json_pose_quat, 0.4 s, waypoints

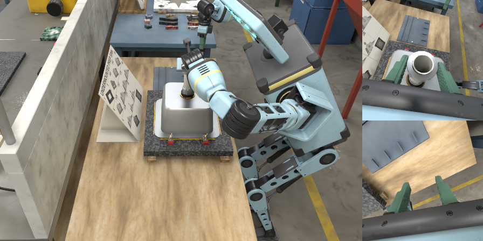R 369 -483 188, 0 -1 -100, -28 -96 0, 50. L 476 -10 319, 0 -79 -62, -100 0 -1, 57. Base. Camera 580 1259 1076, -5 -77 -63, -100 4 3
{"right": {"position": [0.369, -0.483, 0.188], "rotation": [0.003, 0.990, -0.142, 0.003], "gripper": 0.050}, "left": {"position": [0.476, -0.010, 0.319], "rotation": [0.306, 0.632, -0.639, 0.313], "gripper": 0.057}, "base": [0.000, 0.000, 0.000]}

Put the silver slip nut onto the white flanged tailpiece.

{"right": {"position": [0.369, -0.482, 0.188]}, "left": {"position": [0.476, -0.009, 0.278], "rotation": [0.308, 0.631, -0.640, 0.311], "gripper": 0.047}}
